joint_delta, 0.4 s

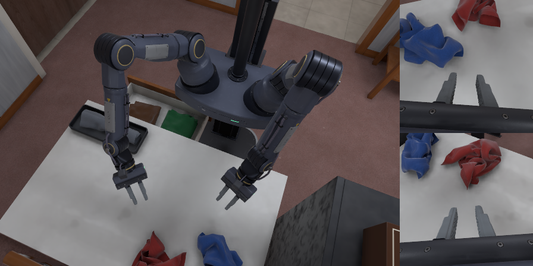R joints 11 53 -4 92 -106 -27 53, 608 -161 904, 49 55 -68, 69 -72 -8, 29. L joints -19 40 -21 119 -39 -13 16, 518 127 949, 55 -26 -79, -43 -90 0, 32. Torso joints 589. Base. Camera 804 98 1940, -45 -13 -88, -36 93 5

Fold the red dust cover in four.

R493612472334432395569500
